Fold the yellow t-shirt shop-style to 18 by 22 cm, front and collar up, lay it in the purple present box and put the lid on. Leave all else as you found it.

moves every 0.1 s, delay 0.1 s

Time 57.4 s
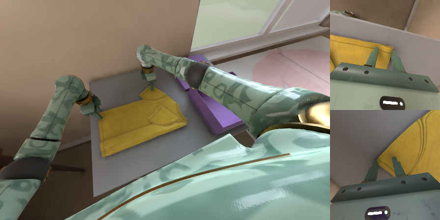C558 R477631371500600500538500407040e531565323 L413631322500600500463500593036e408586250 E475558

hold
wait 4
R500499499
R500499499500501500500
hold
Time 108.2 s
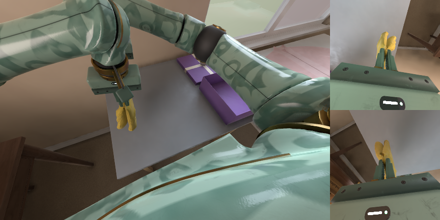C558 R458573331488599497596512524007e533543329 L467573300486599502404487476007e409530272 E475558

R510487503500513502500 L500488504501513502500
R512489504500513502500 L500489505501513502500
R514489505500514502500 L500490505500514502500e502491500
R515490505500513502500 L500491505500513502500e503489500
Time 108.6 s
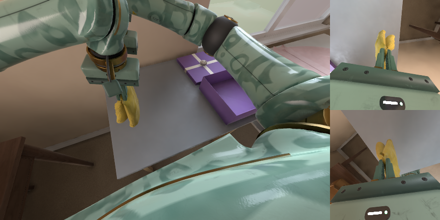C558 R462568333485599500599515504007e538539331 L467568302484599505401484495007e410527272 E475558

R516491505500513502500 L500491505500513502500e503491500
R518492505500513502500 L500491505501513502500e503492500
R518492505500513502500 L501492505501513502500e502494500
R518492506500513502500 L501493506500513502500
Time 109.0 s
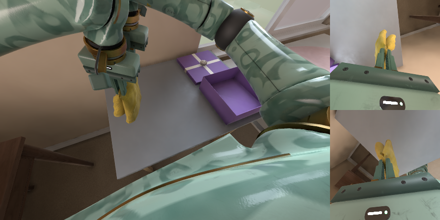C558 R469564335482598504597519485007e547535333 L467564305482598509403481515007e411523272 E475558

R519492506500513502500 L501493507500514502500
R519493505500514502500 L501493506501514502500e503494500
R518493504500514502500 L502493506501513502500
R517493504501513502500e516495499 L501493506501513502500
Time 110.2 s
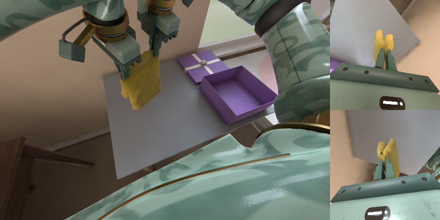C558 R491556340481597518570526433007e570526331 L470556315485596522430474566007e415521274 E475558

R517493500501513500500 L507494510501513500500e505509504
R516494500501513500500 L507495511501513501500
R516495498501513501500 L508495511501513501500e508504504
R516495498501513501500 L508495509501513501500e505501502
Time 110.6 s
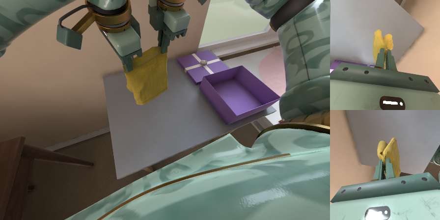C558 R499553340484596523556528422007e576522329 L473553320488596526444472578007e418524275 E475558

R515495498501512500500 L508495509502512501500
R513496498501510500500 L506496508501510501500
R511497498500508500500 L505497507501508500500
R509497498500506500500 L505497506501507500500
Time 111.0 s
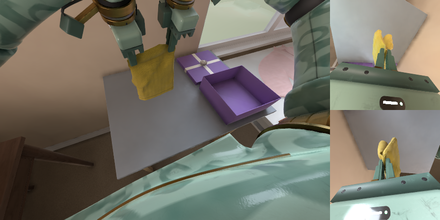C558 R505552340487595527542530414007e581519327 L476552324492595529458471586007e421525277 E475558

R506497498500505500500 L503497505501505500500
R505498498500504500500 L502498503501504500500
R504499499500503500500 L502499501
L501500500500501501500
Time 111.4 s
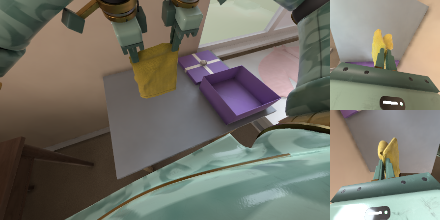C558 R507551339489595528536530412007e584518326 L478551326494595530464470588007e422527278 E475558

hold
hold
L500499499
hold
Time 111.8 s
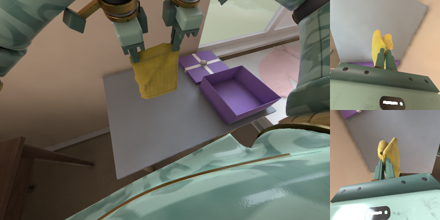C558 R508551339489595528535530411007e584517326 L478551326493595530464470588007e423527278 E475558

hold
hold
hold
hold
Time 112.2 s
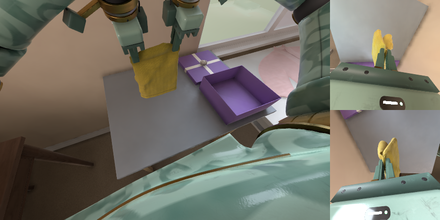C558 R508551339489595528535530411007e584517326 L478551326493595530464470588007e423527278 E475558

hold
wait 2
B500497500
B499491500
L502499500500501500500 B498485500
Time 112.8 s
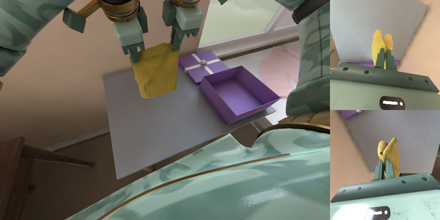C558 R508551339490595528535530411007e584517326 L478551326494595530464470588007e423527278 E475558

R502499500500501501500 L503499500 B498479500
B497473501
R501500500 L500500500 B496468501
B496464501
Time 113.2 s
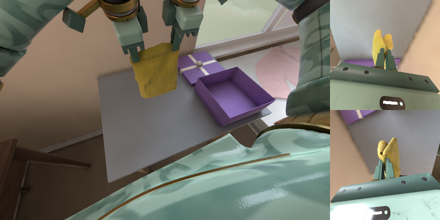C558 R507551339489595528535530411007e583517325 L478551326494595530465470589007e421527277 E475558

B496460500
B496456500
B495453501
B494450501
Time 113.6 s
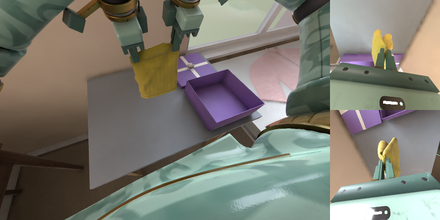C558 R508551339489595528535530411007e582517325 L478551326494595530465470589007e420527277 E475558

B494449501
B495448500
B495447500
B494447501
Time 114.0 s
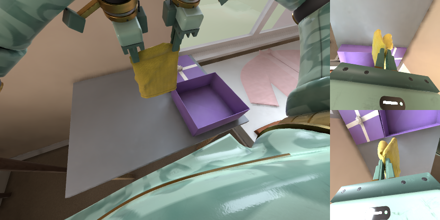C558 R508551339489595528535530411007e581517325 L478551326494595530465470589007e420527277 E475558

B494448501
B495450501
B495452501
B495455500
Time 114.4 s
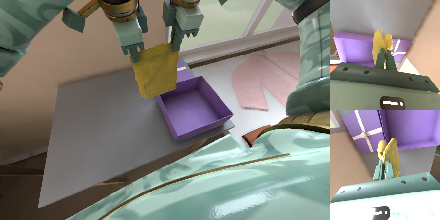C558 R508551339489595528535530411007e581518325 L478551326494595530465470589007e420527277 E475558

B495458500
B496462500
B497467501
B497473501
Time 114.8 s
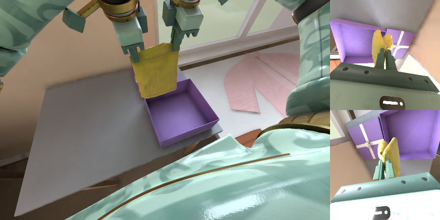C558 R507551339489595528535530411007e582518325 L478551326494595530465470589007e420527277 E475558

B497478500
B498483500
B499489500
B500495500
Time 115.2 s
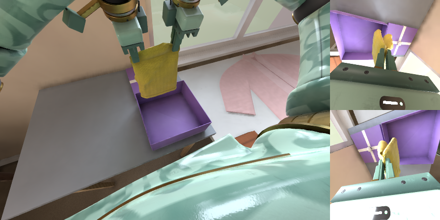C558 R507551339489595528535530411007e583518326 L478551326494595530465470589007e422527278 E475558

hold
hold
hold
hold
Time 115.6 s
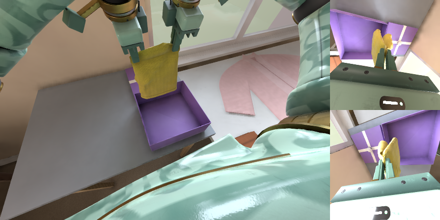C558 R508551339489595528535530411007e584518326 L478551326494595530465470589007e423527278 E475558

hold
hold
hold
hold
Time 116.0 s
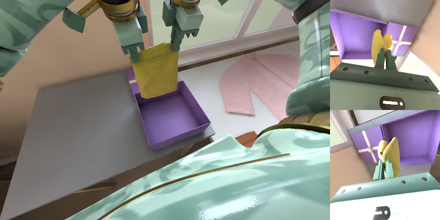C558 R508551339489595528535530411007e584517326 L478551326494595530465470589007e423527278 E475558

hold
hold
hold
hold
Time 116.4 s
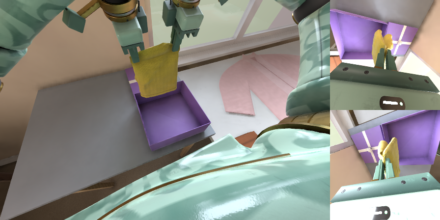C558 R508551339489595528535530411007e584517326 L478551326494595530465470589007e423527278 E475558

hold
hold
hold
hold
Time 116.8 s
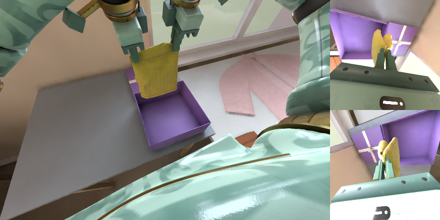C558 R508551339489595528535530411007e584518326 L478551326494595530465470589007e423527278 E475558

hold
hold
hold
hold
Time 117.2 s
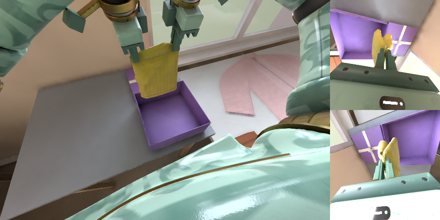C558 R508551339489595528535530411007e584518326 L478551326494595530465470589007e423527278 E475558

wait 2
R502500498 L502499498
R504500496 L504500497
R507500494499500500500 L507500494499500500500
R509500492 L509501492
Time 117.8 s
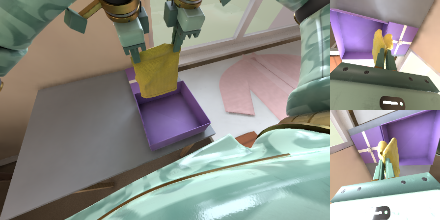C558 R509551338489595528535530411007e585518326 L479551325494595530465470589007e423527278 E475558

R511502491499501499500 L512502491498501499500
R513503489498501499500 L513503489498501499500
R514505489497500499500 L513504489498501499500
R512506490497500499500 L513506490498501499500
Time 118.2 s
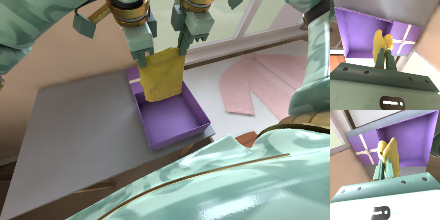C558 R514552334490596525535527410007e589518324 L484552321495596528465472589006e425525278 E475558

R508507493 L509507493497500499500
R505509496498500499500 L505508496497500499500
R502512498498500499500 L502511498
R500515499498501499500 L500515500499500500500e501516502
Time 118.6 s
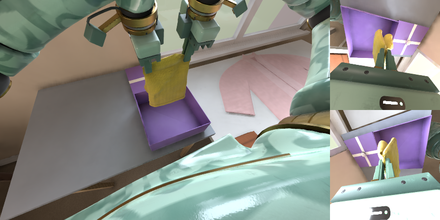C558 R517556332491597522535524410007e593519322 L488556319497597524465476591006e427526279 E475558

R500517500 L499518500498500499500
R500520501498500499500 L500520500
R500520501 L500520500499501500500
R499519501499500500500 L500520501498501500500
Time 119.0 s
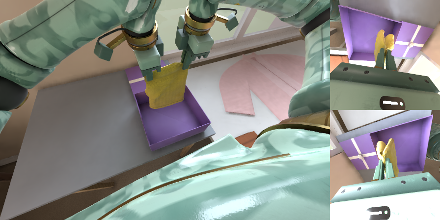C558 R517564332493598520536521409007e593523323 L487564319497597522464478591006e426533279 E475558

R499517501499500500500 L499517501
R499515502498500499500 L499514502499500499500
R498511504 L498510505
R497507508 L496508508499500500500
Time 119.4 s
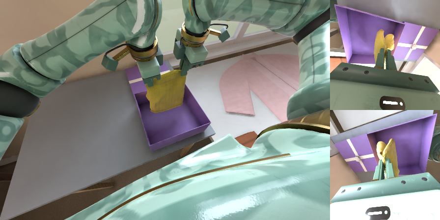C558 R516572333494598517536519409007e592528324 L487571320498598520465481592006e426540279 E475558

R496505514 L495505513499500500500e504510500
R494503518 L493504517e505511500
R492503520499501500500 L492503520e507509501
R492503520 L492504520
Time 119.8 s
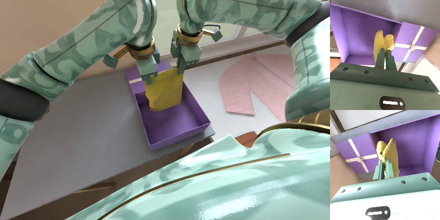C558 R514574340494598517536518408007e590530325 L484574327498598519464482592006e428544279 E475558

R494504517 L493504517500500500500
R495506512500500500500 L495505512
R498509505 L498509506
R500512500 L500513500
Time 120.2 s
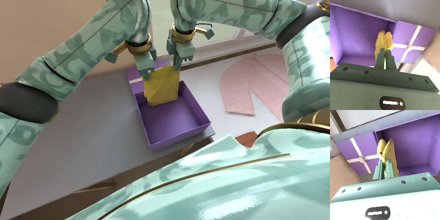C558 R511576346494599516536517408007e586532327 L482576334498598518464482592006e430547280 E475558

R503512494 L503512493
R505509489 L504509488
R506507485 L505507485
R506507484 L506507484499501499500
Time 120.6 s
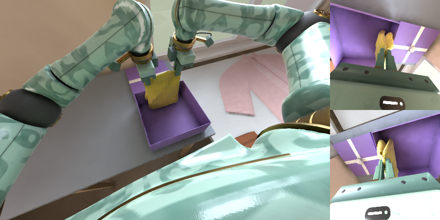C558 R513581343494598516536517408007e588535327 L483581331498598519464482592006e430550279 E475558

R505509485 L506509485
R504510487 L505510487499500500500
R504511489499500499500 L504510489499500500500e500509498
R504511490 L503510490
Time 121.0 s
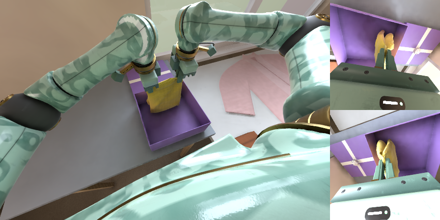C558 R515585337494598516536517408007e591536325 L485585325499598518464483592006e428553278 E475558

R503509492499500500500 L503509492499500500500
R502507494 L502507494499500500500
R502505496499501500500 L502505496
R501503497 L501504497
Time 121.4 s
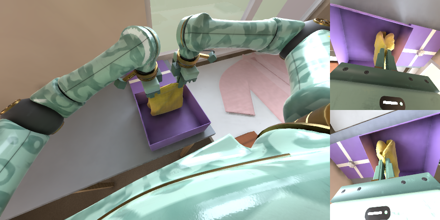C558 R516589334494599515536516408007e592538325 L486589322499599517464484592006e427556277 E475558

hold
R500500499
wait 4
R500497501 L499497500
R499494503 L499494502
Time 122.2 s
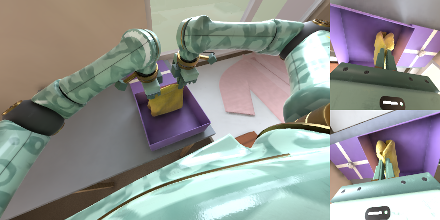C558 R516590334494599515535516408007e592538324 L487590321499599517464484592006e428557277 E475558

R498490505 L498490505
R497488507 L497488507
R496489510 L496489510
R496492513500499500500 L495492513
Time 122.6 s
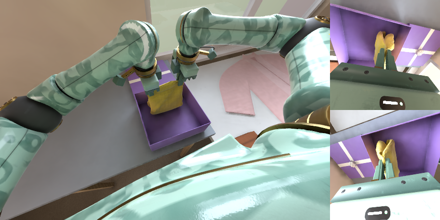C558 R515586336494599515535516408007e591537325 L486586324499599517464484592006e428554278 E475558

R495495517 L494495516
R493498518 L493498517e507503501
R494501513 L494501513
R497504507 L497504507
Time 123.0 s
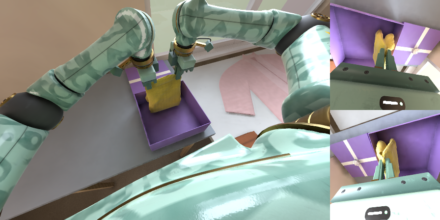C558 R513584343494599514536516408007e588536326 L483584330499599516464484592006e430553278 E475558

R500510502500501500500 L499510502500500499500
R501516498 L501516498
R503515493 L502515493
R505511489499500499500 L504510488499500500500
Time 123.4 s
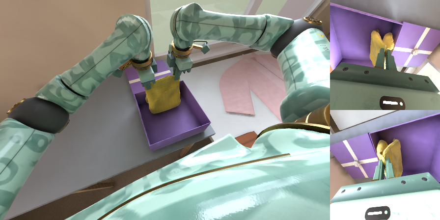C558 R512589345494599514536515408007e587539327 L482589332500599516464485592006e431557278 E475558

R506508484 L506508484
R506507482 L507508482499501500500
R507508483499500500500 L506508483
R506510485 L506509485499500500500
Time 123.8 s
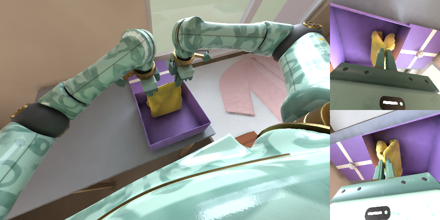C558 R514593339495599514536514408007e590540326 L485593326500599515464486592006e429560276 E475558

R505511486 L506511486498500500500e500510496
R505511487499501499500 L505511487
R505511488 L504511488499500499500
R504510490499500500500 L504510489
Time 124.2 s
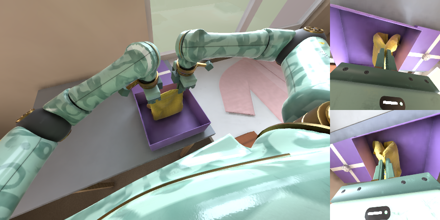C558 R517598333495599512536513408007e592542324 L487598320500599514464487593006e428563275 E475558

R503508493499500500500 L502507492
R502505495 L502505495
L501503497499500500500
L500500499
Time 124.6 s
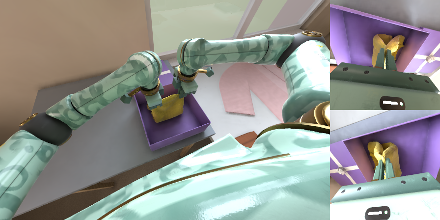C558 R518602330496599511536512408007e593544323 L488601317501599514464488592006e428566274 E475558

hold
hold
hold
R501501498 L501501498
R502503496 L501503496
